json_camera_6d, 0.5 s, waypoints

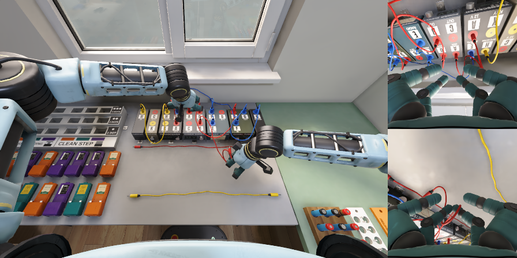R 158 135 592, -20 46 87, -62 63 -47, 32, tips 19 -24 109, 19 24 109, -19 7 130, -19 -7 130. L -27 -96 620, 9 15 98, -98 -13 11, 32, tips 19 24 109, 19 -24 109, -19 -16 131, -19 16 131. Base. Head 0 53. Camera 636, 0 -60 -80
{"right": {"position": [0.158, 0.135, 0.592], "rotation": [0.763, 0.627, -0.156, -0.615, 0.632, -0.472], "gripper": 0.032, "thumb": [0.019, -0.024, 0.109], "index": [0.019, 0.024, 0.109], "middle": [-0.019, 0.007, 0.130], "ring": [-0.019, -0.007, 0.130]}, "left": {"position": [-0.027, -0.096, 0.620], "rotation": [-0.147, 0.980, -0.134, -0.985, -0.132, 0.114], "gripper": 0.032, "thumb": [0.019, 0.024, 0.109], "index": [0.019, -0.024, 0.109], "middle": [-0.019, -0.016, 0.131], "ring": [-0.019, 0.016, 0.131]}, "base": [0.000, 0.000, 0.000], "head": [0.001, 0.925]}

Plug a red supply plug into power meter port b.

{"right": {"position": [0.129, 0.153, 0.610], "rotation": [0.762, 0.629, -0.153, -0.616, 0.631, -0.472], "gripper": 0.032, "thumb": [0.019, -0.024, 0.109], "index": [0.019, 0.024, 0.109], "middle": [-0.019, 0.005, 0.129], "ring": [-0.019, -0.005, 0.129]}, "left": {"position": [-0.027, -0.096, 0.620], "rotation": [-0.147, 0.980, -0.134, -0.985, -0.132, 0.115], "gripper": 0.032, "thumb": [0.019, 0.024, 0.109], "index": [0.019, -0.024, 0.109], "middle": [-0.019, -0.015, 0.131], "ring": [-0.019, 0.016, 0.130]}, "base": [0.000, 0.000, 0.000], "head": [0.001, 0.925]}
